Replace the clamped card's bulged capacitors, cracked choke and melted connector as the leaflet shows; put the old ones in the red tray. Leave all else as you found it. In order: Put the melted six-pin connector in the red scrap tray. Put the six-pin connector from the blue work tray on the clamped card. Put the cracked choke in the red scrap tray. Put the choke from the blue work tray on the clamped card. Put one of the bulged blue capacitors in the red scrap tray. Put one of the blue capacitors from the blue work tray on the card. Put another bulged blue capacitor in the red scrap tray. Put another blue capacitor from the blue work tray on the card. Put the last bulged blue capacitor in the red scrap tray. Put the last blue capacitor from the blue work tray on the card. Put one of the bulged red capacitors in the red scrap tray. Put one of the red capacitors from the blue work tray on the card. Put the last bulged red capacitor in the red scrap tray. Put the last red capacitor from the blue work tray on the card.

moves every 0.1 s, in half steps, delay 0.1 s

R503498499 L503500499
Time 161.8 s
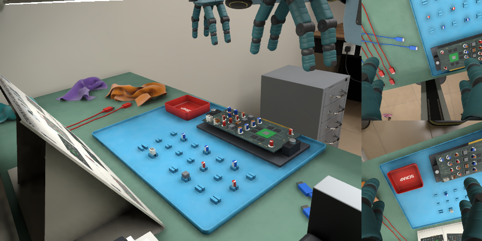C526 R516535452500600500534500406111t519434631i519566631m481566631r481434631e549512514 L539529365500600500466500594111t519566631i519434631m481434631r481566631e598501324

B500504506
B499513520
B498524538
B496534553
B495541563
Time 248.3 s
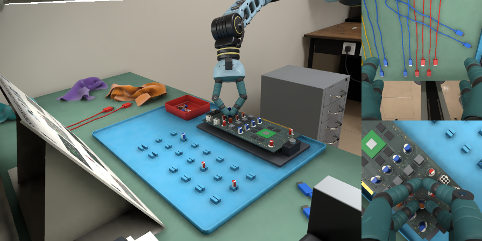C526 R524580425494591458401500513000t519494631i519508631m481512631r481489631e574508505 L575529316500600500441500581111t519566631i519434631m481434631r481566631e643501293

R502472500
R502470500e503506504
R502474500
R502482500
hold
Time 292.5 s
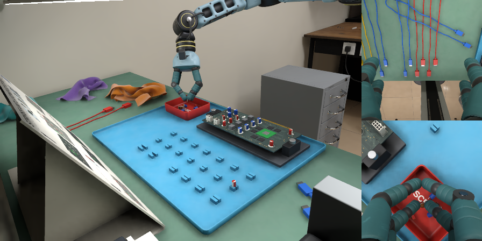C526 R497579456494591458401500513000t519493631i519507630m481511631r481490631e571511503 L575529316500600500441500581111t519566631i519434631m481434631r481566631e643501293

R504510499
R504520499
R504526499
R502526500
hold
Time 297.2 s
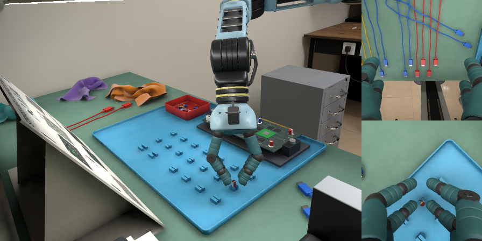C526 R516584359495591458401500512012t519486631i519514631m481514631r481486631e542513453 L575529316500600500441500581111t519566631i519434631m481434631r481566631e643500293

R502516502
R504512501
hold
R502504500
hold
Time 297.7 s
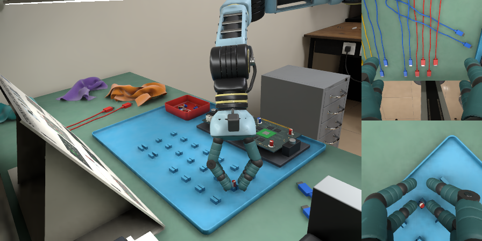C526 R516586359495591458401500511012t519486631i519514631m481514631r481486631e542515452 L575529316500600500441500581111t519566631i519434631m481434631r481566631e643500293

Rt500505500i500495500m500495500r500505500
hold
Rt500505500i500495500m500495500r500505500
Rt500505500i500495500m500495500r500505500
Rt500505500i500495500m500500499r500500499
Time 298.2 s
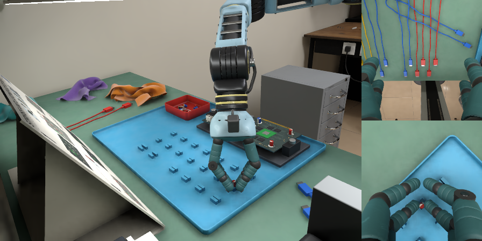C526 R516587359495591458401500511002t519491631i519509631m481511632r481489631e542515452 L575529316500600500441500581111t519566631i519434631m481434631r481566631e643500293

Rt500501500i500498500m500497499r500503499
Ri500499498m500496498
R502496500t500499499i500499499r500504499
R502492502t500500499i500499499
R502488502
R502484502
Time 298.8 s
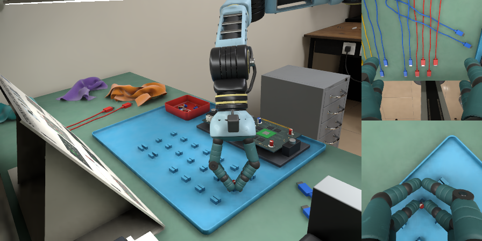C526 R516586359495591458401500511000t519492631i519507631m481510631r481489631e542515452 L575529316500600500441500581111t519566631i519434631m481434631r481566631e643500293

R504478499
R504472499
R504470499
R502474500
R502482500
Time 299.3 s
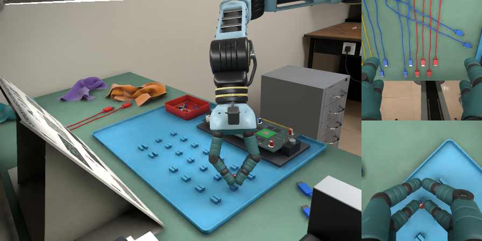C526 R516583359495591458401500511000t519492630i519507631m481510631r481489631e542513453 L575529316500600500441500581111t519566631i519434631m481434631r481566631e643500293

hold
R502494502
hold
hold
hold
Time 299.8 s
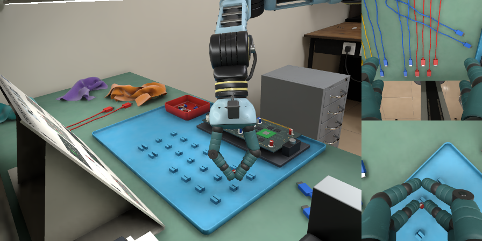C526 R516580359495591458401500511000t519492630i519507631m481510631r481489631e542513453 L575529316500600500441500581111t519566631i519434631m481434631r481566631e643500293

R506480513
R510464531
R518454562
R526456593
R534468623
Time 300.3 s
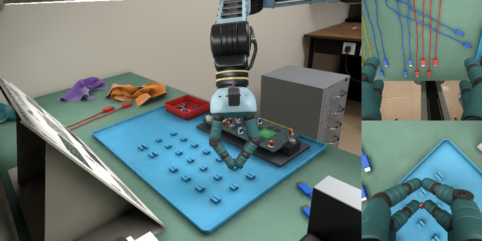C526 R517576364495591458401500511000t519492630i519507631m481510631r481489631e542511458 L575529316500600500441500581111t519566631i519434631m481434631r481566631e643500293

R541482640
R544492650
R546498653
R545500655
R544500654
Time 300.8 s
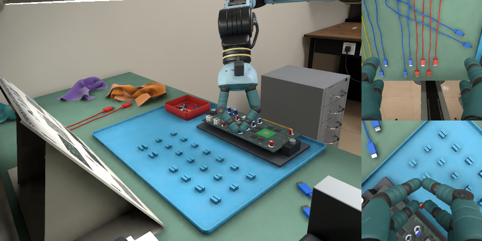C526 R524573390494590457401499512000t519492630i519507631m481510631r481489631e551510482 L575529316500600500441500581111t519566631i519434631m481434631r481566631e643500293

R544500652
R543500644502498498500
R538506622e607506575
R531512597e586510553
R520514562
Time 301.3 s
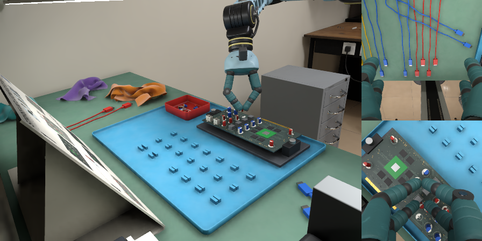C526 R531573417495590458401499511000t519492630i519507631m481510631r481489631e572511504 L575529317500600500441500581111t519566631i519434631m481434631r481566631e643500293

R512512533
R506508513
hold
R502502502
hold
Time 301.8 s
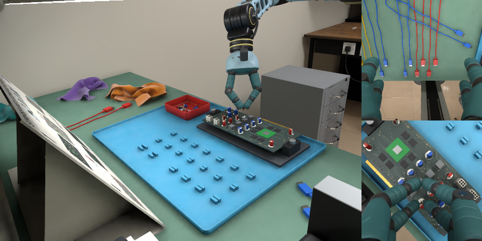C526 R533575423496591458401500511000t519492630i519507631m481510631r481489631e579512508 L575529316500600500441500581111t519566631i519434631m481434631r481566631e643500293

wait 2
R504504499
R504510499
R504514499
R502516500
R502514500
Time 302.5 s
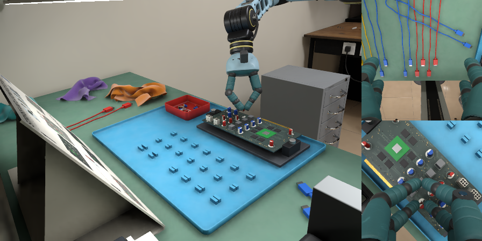C526 R533577423496591458401500511000t519492630i519507631m481510631r481489631e579512508 L575529316500600500441500581111t519566631i519434631m481434631r481566631e643500293

R502512500
hold
R504506499
hold
R504504499
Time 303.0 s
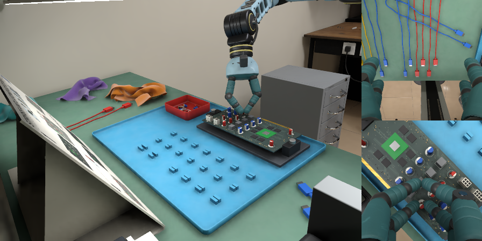C526 R533579423496591458401500511000t519492630i519507631m481510631r481489631e578512507 L575529316500600500441500581111t519566631i519434631m481434631r481566631e643500293

hold
R502502500
hold
hold
hold
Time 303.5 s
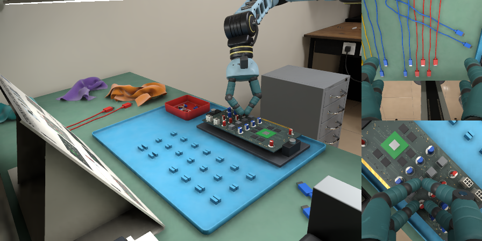C526 R533580423496591458401500511000t519492630i519507631m481510631r481489631e578512507 L575529316500600500441500581111t519566631i519434631m481434631r481566631e643500293

R502500500
R502502500
hold
R504502499
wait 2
Rt500499500i500501500m500498499r500502499
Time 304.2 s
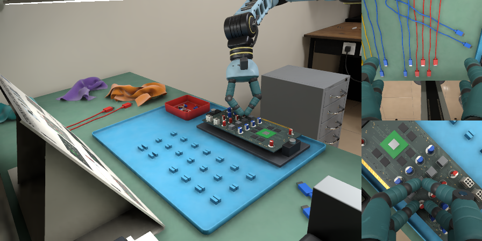C526 R533580423496591458401500511000t519492630i519507631m481510631r481489631e578512507 L575529316500600500441500581111t519566631i519434631m481434631r481566631e643500293

Rt500496500i500504500m500501499r500499499
Rt500494501i500506501m500504500r500497500
Rr500497500
Ri500504500
hold
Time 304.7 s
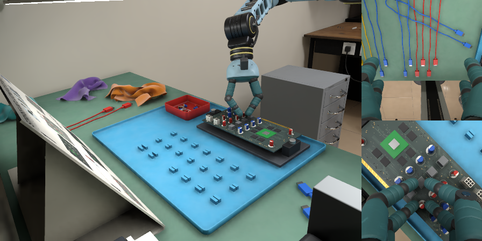C526 R533581423496591458401500511008t519487631i519512631m481513631r481487631e578512507 L575529316500600500441500581111t519566631i519434631m481434631r481566631e643500293

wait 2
R502492500
R502484500
R502474500
R502466500t500494500i500505500m500505500r500495500
R502444502t500482500i500517500m500517500r500483500
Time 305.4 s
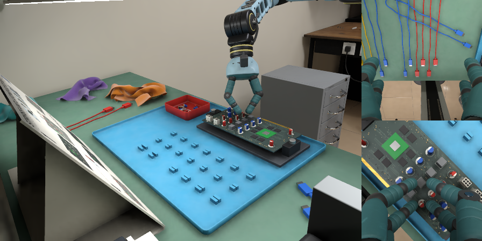C526 R533578423496591458401500511012t519486631i519514631m481514631r481486631e579512508 L575529316500600500441500581111t519566631i519434631m481434631r481566631e643500293

R499420506t500472500i500528500m500528500r500472500
R493394523t500466500i500536500m500536500r500464500
R487378542t500467500i500534500m500535500r500465500e526506511
R480378563e528510510
R476386578t500487499i500516499m500516499r500484499e528512510
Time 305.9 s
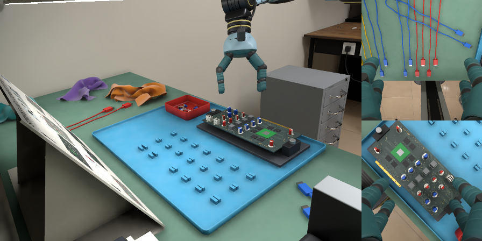C526 R532562427495591458401500511095t519443632i519554632m481555633r481445633e582512509 L575529316500600500441500581111t519566631i519434631m481434631r481566631e643500293

R476406578m500508499r500492499
R479426569m500504499r500496499
R488452546
hold
R499488510
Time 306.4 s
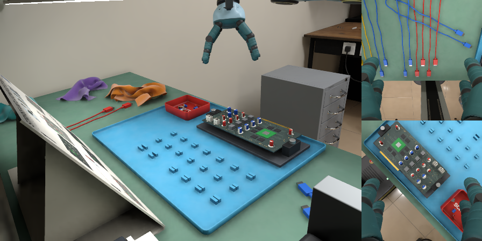C526 R527546440495591458401500511111t519434631i519566631m481566631r481434631e587514511 L575529316500600500441500581111t519566631i519434631m481434631r481566631e643500293

hold
hold
hold
hold
hold
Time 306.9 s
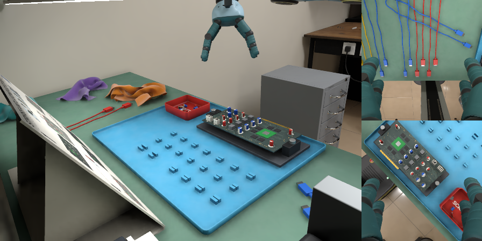C526 R527546440496591458401500511111t519434631i519566631m481566631r481434631e587514511 L575529316500600500441500581111t519566631i519434631m481434631r481566631e643500293

hold
hold
hold
hold
hold
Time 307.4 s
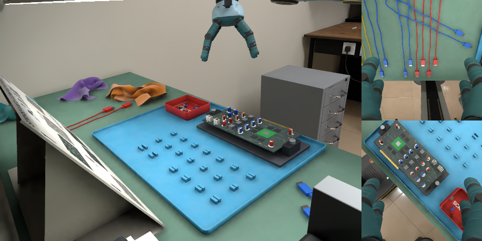C526 R527546440496591458401500511111t519434631i519566631m481566631r481434631e587514511 L575529316500600500441500581111t519566631i519434631m481434631r481566631e643500293

done
